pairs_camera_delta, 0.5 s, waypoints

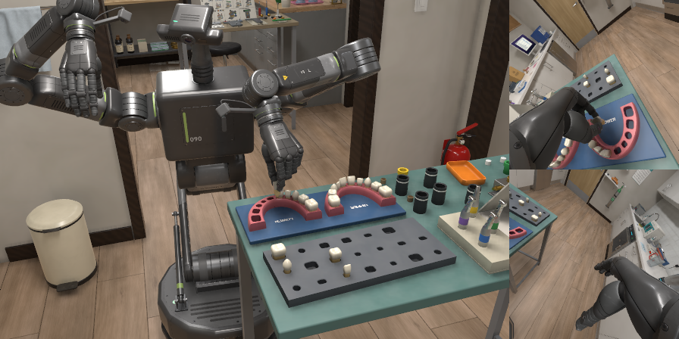R -361 -154 1019, 4 88 47, 15 46 -87, 96, tips 15 -12 123, 21 106 124, 4 106 125, -13 107 122, -28 104 102. L 52 33 1023, 4 89 46, -44 -40 81, 2, tips 15 -34 124, 16 -58 125, 7 -44 63, -10 -41 57, -22 -41 51. Base. Camera 617, -4 -88 -47

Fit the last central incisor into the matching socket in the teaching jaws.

R: position x=+0 y=+0 z=+0 thumb thumb_x=+0 thumb_y=+0 thumb_z=+0 | L: position x=-15 y=-19 z=+47 rotation rx=+0.8 ry=-0.3 rz=-0.1 grip=-2 thumb thumb_x=+1 thumb_y=-10 thumb_z=-3 index index_x=+2 index_y=+10 index_z=-3 middle middle_x=+0 middle_y=-1 middle_z=-1 ring ring_x=+0 ring_y=+0 ring_z=+0 little little_x=+0 little_y=+0 little_z=+0 | base forward=+0 left=+0 turn_left=+0.0
